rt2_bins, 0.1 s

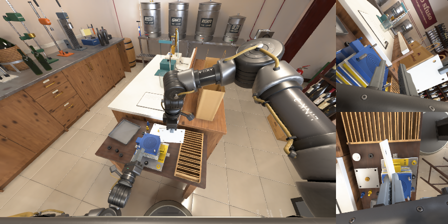R 483 -21 1115, 0 0 -100, -100 8 0, 3. L 410 153 1015, 97 -25 -5, -15 -71 69, 26. Base. Head 0 46. Camera 130 0 1616, 70 0 -72, 0 -100 0

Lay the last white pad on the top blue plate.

0 130 141 128 128 128 156 254 127 127 137 153 120 125 196 128 128 128 128 128
